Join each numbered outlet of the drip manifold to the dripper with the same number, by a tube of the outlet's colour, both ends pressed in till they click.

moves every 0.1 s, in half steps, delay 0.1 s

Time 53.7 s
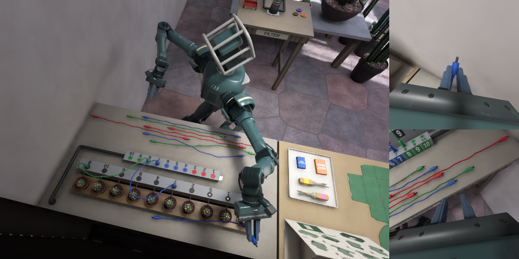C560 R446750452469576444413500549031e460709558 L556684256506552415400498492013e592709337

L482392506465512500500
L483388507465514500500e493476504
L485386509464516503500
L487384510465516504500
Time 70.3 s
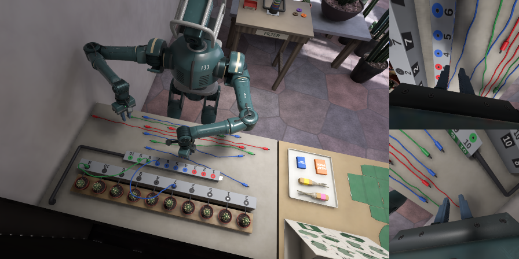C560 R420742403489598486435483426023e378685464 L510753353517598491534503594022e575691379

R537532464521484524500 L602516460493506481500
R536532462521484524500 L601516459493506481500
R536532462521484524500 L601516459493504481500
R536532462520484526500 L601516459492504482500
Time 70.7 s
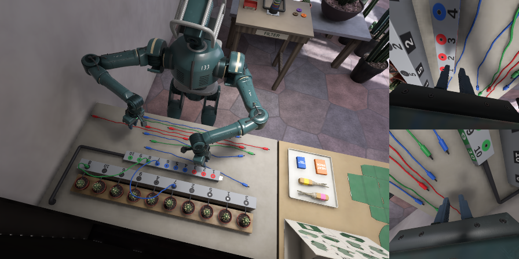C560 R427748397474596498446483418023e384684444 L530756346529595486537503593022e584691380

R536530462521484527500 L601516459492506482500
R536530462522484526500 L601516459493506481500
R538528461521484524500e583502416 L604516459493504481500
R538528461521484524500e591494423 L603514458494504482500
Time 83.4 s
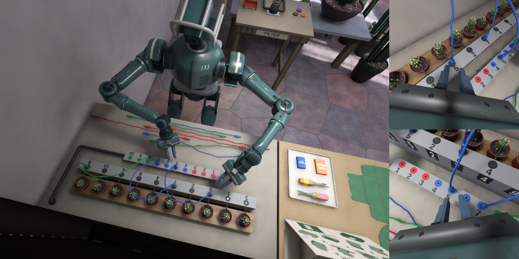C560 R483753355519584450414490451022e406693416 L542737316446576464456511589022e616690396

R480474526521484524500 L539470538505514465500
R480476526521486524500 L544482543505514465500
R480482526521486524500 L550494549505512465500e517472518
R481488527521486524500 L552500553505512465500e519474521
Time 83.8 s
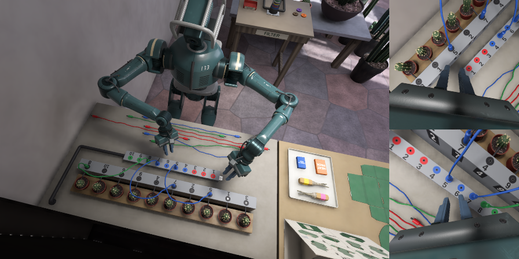C560 R479748360509592463421483441022e408686415 L550733324462588471468517593022e618685398

R480496528521486524500 L553506555505512465500
R477504528521486524500 L553508555505512465500
R475510529521486524500 L554512552505512465500
R475516529521484524500 L553516550505514465500
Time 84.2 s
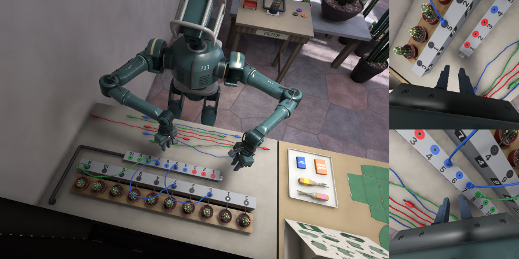C560 R474748366494597478432480430022e411682413 L561733336484596476481521596022e622681403

R475520529521484524500 L549522548505514465500
R476522530521486524500 L548528546505512465500
R474522531521486524500 L547536544505512465500
R473522530521486524500 L546540542503512466500
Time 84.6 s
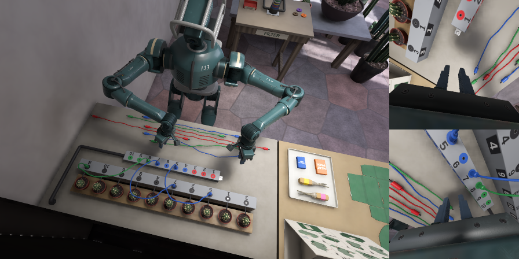C560 R469752372478597491444480419022e415681411 L572739347507598480496521598022e625681406

R475522529521486524500 L546542542504512463500
R475522529521486524500 L545542541505512465500e500504500
R475520529521486524500 L545542541505512465500e500502500
R475520529520484526500 L543542542503512466500
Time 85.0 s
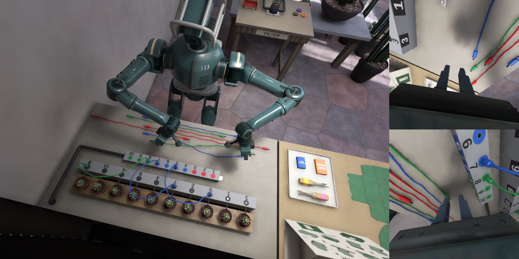C560 R463757379461592503457485411022e419682408 L581748356531593481511517598022e626682407

R475520529520484526500 L543542542503512466500
R474520527521486524500 L544542539505512465500
R474520527521486524500 L544540539505512465500
R474518527521486524500 L542540540505512465500
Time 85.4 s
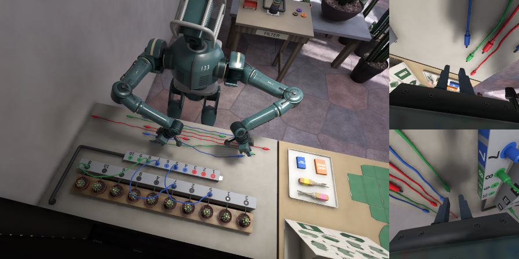C560 R457761385444582511470492405022e425684405 L591757365552583480524509597022e626684407

R479514524518488522500 L538534536502512468500
R483512519515490517500 L529528529502510476500
R490508511508494509500 L517516518502504485500
hold
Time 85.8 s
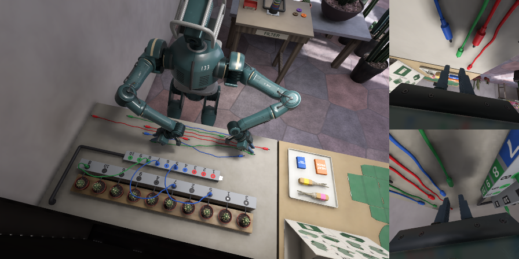C560 R453764389431571514479500402022e429687403 L599763372567571477532500595022e625688405

R500500500 L500500500500500500500
R501500502500500500500
R501502502 L500502500
R501518502 L503520501
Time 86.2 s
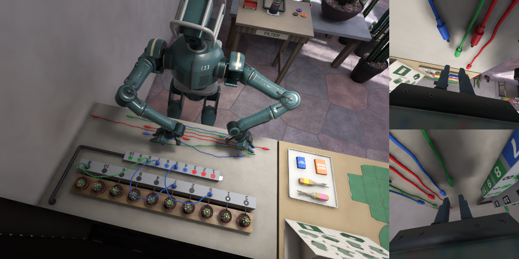C560 R453764390431571514480500402022e429688403 L599764372567571477533500595022e625688405

R501536502500498500500 L504542502
R503546501 L503550501
R502546499 L500546500501500502500
R500536500 L500536500e488508488
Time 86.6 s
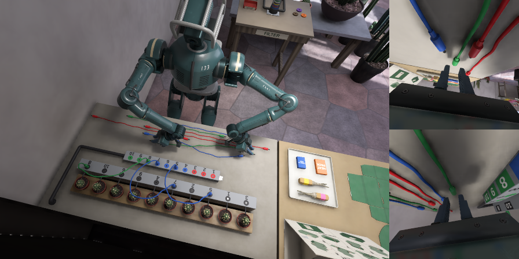C560 R453773390431571514480500402022e431693403 L599773373567571477532500595022e623692402

R499524498500500500500 L500526500
R500514500 L500512500500500500500
hold
hold
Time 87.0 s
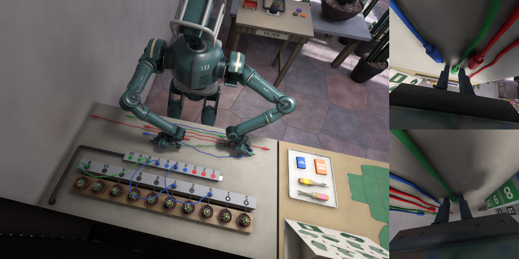C560 R453776390430570514480500402022e432695403 L599776373567571477532500595022e621693401

R500502500500500500478 L501504502500500500478
hold
L500504500
hold
R498492497498500497500 L497492495500500504500
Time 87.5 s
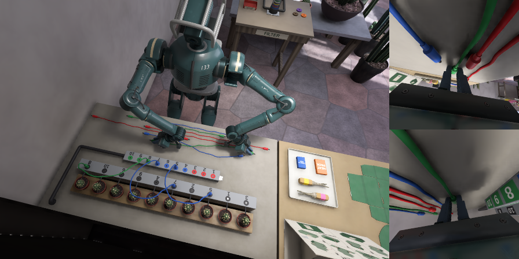C560 R453776390430570514480500402013e433695402 L599776373567570477532500595013e621693401

R498466497495502491500 L492466495501498509500
R488442495493504483500 L476444495501494518500
R464438494487506475500 L446438488500492528500
R443448487486508469500 L423446480502490534500
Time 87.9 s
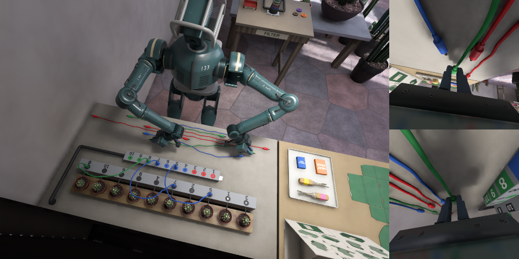C560 R451768389437577512478498402013e422687407 L595768372560577479529503596013e625689404

R432456482485510467500 L411454476503490536500
R430458483485510467500 L409458472502490538500
R432458482483510468500e408472587 L408458473502490538500e480478482
R430458481483508468500e420482589 L408458473501490537500
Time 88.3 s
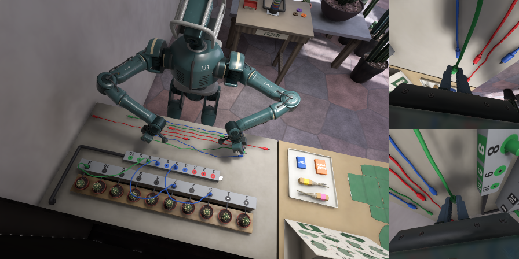C560 R439759386456589508471494404013e404681418 L579759367542589484521508597013e622686402

R430458481483508468500e428490594 L406458474501490537500
R430458481483508468500 L405458477502490538500
R432458480483510468500 L405460482502490538500
R433458477484510465500 L404466487502490538500
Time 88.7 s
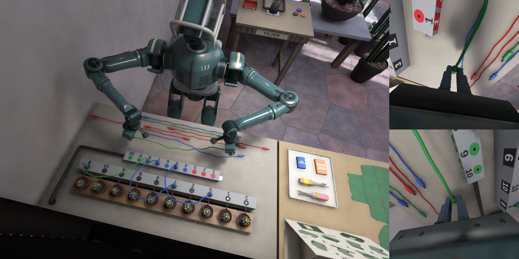C560 R424750381479598498463490407014e388678438 L559750361517598487511512599013e617682398

R434460474484508465500 L400470492501490537500
R434460474483508468500 L398470497501490537500e475494482
R434462471483508468500 L397474503504490537500
R436460470482508466500 L395476507502490538500
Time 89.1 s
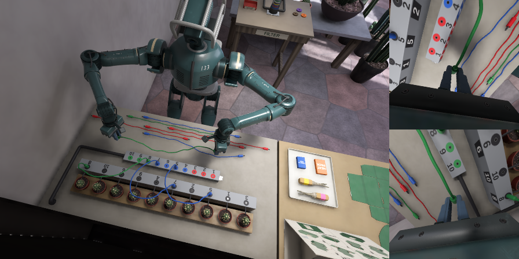C560 R410741376503599487454490412014e381681453 L537743359491599488499512599013e612681394

R435462469482510466500 L394478509502490538500
R435462469483510468500 L394476509502490538500
R435460469483508468500 L396476508502490538500
R437460468483508468500 L394476509501488537500e465508481
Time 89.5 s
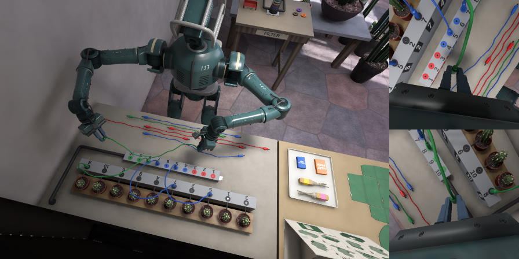C560 R394732368529592473445492417014e379684458 L512737361462592487487509599013e604684388

R441460467483510468500e504502484 L391478509501486537500e457508479
R452464466485514471500 L388482511502486534500
R471472466487518478500 L388490511500484528500
R493482469490520483500 L387500513499478522500
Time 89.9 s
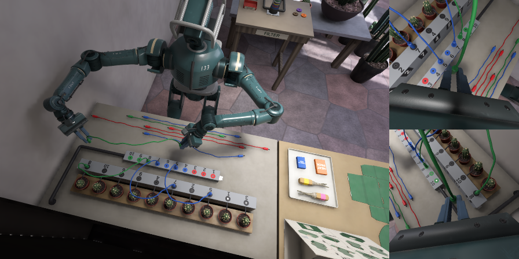C560 R383724362544581461438496422014e380684455 L491733362444581484477504597013e596686384

R513488471491524489500 L390508514498474515500
R532496472493526492500 L394516517497474511500
R542502473497528495500 L395522515498472508500
R545510471498526497500 L397528514499472505500e381520496
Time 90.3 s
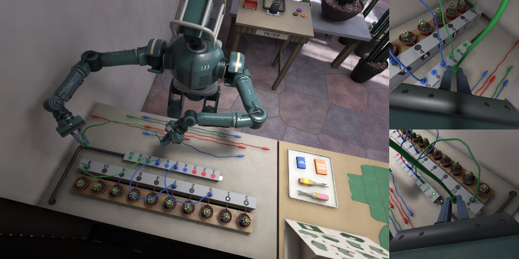C560 R385721355544574449425498433014e379685456 L467735365438574473461501592013e576689379

R541520467496526498500 L399538511499472503500
R532534460496524498500 L405550508498476501500
R522550455499520498500e507504473 L411560506498478501500
R514564450499518498500e511508459 L417568498498480501500
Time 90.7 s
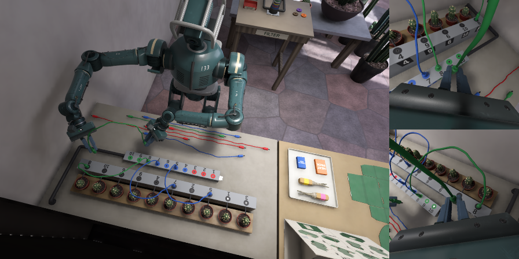C560 R394727347534572439413499450014e380686454 L443744368443572460442500582013e546697381

R509574448499516498500e514514457 L421566480499484503500
R506574455497512499500e514522457 L431554462498486501500
R501558467497508499500e512520465 L451532445497490499500
R500538481500506500500 L471512447
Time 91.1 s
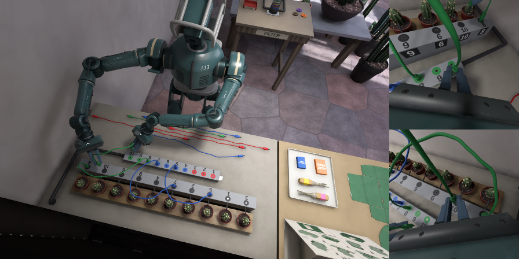C560 R396741338529571436409500459014e382689447 L428755364446571454434499575013e532704387

R500516493 L490502467500498500500
hold
hold
hold
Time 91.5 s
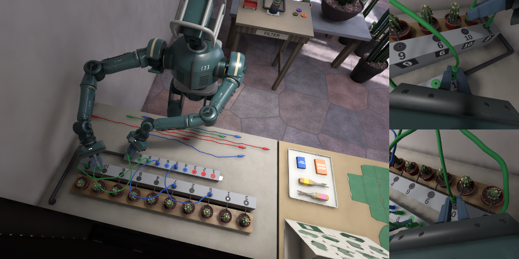C560 R397746335527571435408500461014e383691444 L424756357447570453432499574013e527705390

R500500500
hold
L501502497
hold
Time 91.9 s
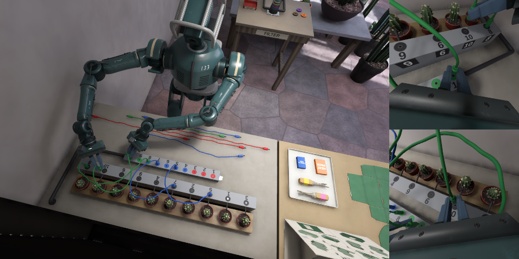C560 R396746335527571435408500461014e383691444 L424756357447571452432499574013e527705390

hold
hold
hold
hold
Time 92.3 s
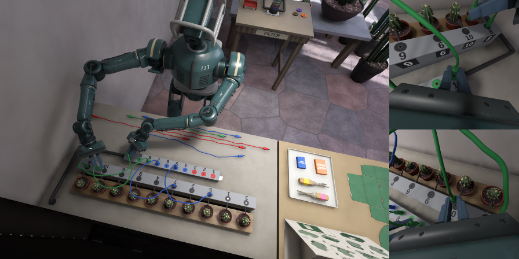C560 R396746335527571435408500461014e383691444 L424757357448571452432500574013e527705390

hold
hold
hold
hold
